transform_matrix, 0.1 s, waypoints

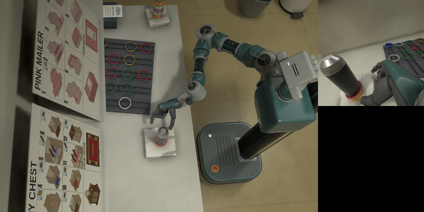R 521 -1 89, 29 70 -65, 92 -39 0, 50, tips 15 2 125, 15 91 126, 6 43 72, -10 40 63, -22 40 56. Base. Camera 687 458 1514, -11 -36 -93, -99 10 8
matrix: 0.253 0.922 0.292 0.521 0.595 -0.386 0.705 -0.001 0.763 -0.005 -0.647 0.089; gripper: 0.050; thumb: 0.015 0.002 0.125; index: 0.015 0.091 0.126; middle: 0.006 0.043 0.072; ring: -0.010 0.040 0.063; little: -0.022 0.040 0.056
base: 0.000 0.000 0.000

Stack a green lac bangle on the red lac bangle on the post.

matrix: 0.430 0.779 0.457 0.565 0.517 -0.627 0.583 -0.078 0.740 -0.015 -0.672 0.092; gripper: 0.051; thumb: 0.015 0.002 0.124; index: 0.015 0.092 0.126; middle: 0.006 0.043 0.073; ring: -0.010 0.041 0.065; little: -0.022 0.040 0.058
base: 0.000 -0.001 0.000
